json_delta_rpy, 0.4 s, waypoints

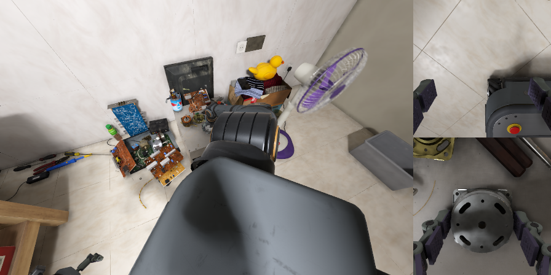R 300 -651 16, 13 -17 -98, -81 -58 0, 76. L 423 216 92, 0 0 -100, 0 -100 0, 106. Camera 80 -68 788, 22 -53 -82, -92 -39 0

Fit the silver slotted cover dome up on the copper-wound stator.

{"right": {"position": {"x": 15.9, "y": 1.4, "z": 59.3}, "rotation": {"roll": -0.1, "pitch": 0.1, "yaw": 0.0}, "grip": 0.62}, "left": {"position": {"x": 0.1, "y": 0.0, "z": 0.0}, "rotation": {"roll": -0.1, "pitch": -0.1, "yaw": 0.0}}}
